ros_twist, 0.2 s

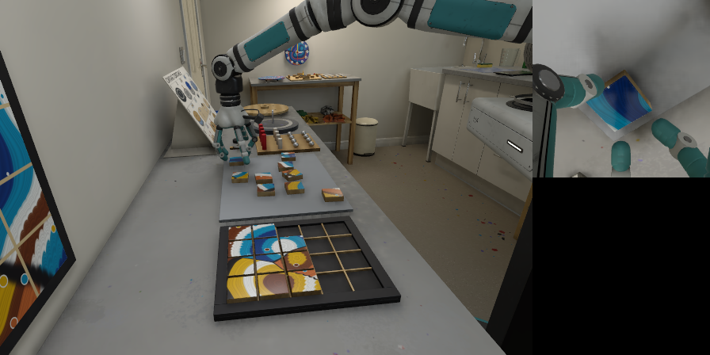R 773 -138 42, 0 0 -100, 95 30 0, 56, tips 0 -36 147, 113 -36 130, 21 29 147, -22 29 147, -112 -36 129. Camera 451 714 364, 23 -88 -41, -97 -24 -4

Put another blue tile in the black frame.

twist: {linear: {x: 0.000, y: 0.001, z: -0.046}, angular: {x: 0.00, y: 0.00, z: 0.00}}
gripper: {position: 0.056}
thumb: {thumb_x: 0.000, thumb_y: 0.000, thumb_z: 0.000}
index: {index_x: 0.000, index_y: 0.000, index_z: 0.000}
middle: {middle_x: 0.000, middle_y: 0.000, middle_z: 0.000}
ring: {ring_x: 0.000, ring_y: 0.000, ring_z: 0.000}
little: {little_x: 0.000, little_y: 0.000, little_z: 0.000}
